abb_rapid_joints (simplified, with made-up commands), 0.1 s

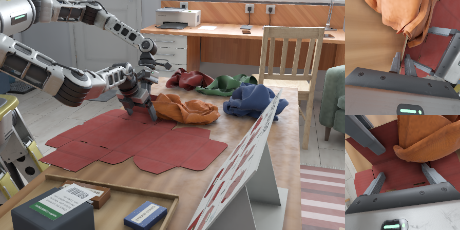R joints 56 -7 -84 68 46 -58 19, 440 194 18, 26 42 -87, 85 -52 0, 100. L joints 78 60 -103 85 116 -58 -13, 447 271 47, -3 -46 -89, -42 -80 43, 13. Torso joints 416. Base. Camera 579 -1168 534, -2 93 -35, 100 2 1
T_ROB_R: MoveAbsJ [56.4,-7.5,-84.1,67.6,46.3,-58.2,18.9], v10, fine, tool0;
T_ROB_R: g_MoveTo 99.6;
T_ROB_L: MoveAbsJ [77.7,59.9,-102.9,85.3,115.6,-58.1,-12.7], v10, fine, tool0;
T_ROB_L: g_MoveTo 12.7;
Set_torso [415.6];
Set_base [0.0,0.0,0.0];

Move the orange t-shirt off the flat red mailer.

T_ROB_R: MoveAbsJ [55.7,-8.3,-84.8,65.2,46.1,-57.3,18.3], v100, fine, tool0;
T_ROB_L: MoveAbsJ [79.0,54.6,-105.2,82.9,111.5,-62.5,-8.6], v300, fine, tool0;
T_ROB_L: g_MoveTo 6.7;
Set_torso [414.8];
